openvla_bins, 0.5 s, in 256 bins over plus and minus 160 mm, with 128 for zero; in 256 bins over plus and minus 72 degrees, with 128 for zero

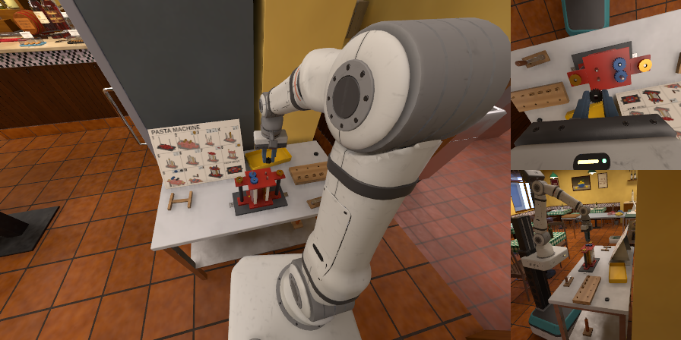R 51 -43 664, 0 66 75, -100 7 -6, 22. Base. Camera 721, 0 -66 -75

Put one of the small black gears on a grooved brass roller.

124 138 130 128 129 129 29 128 128 128
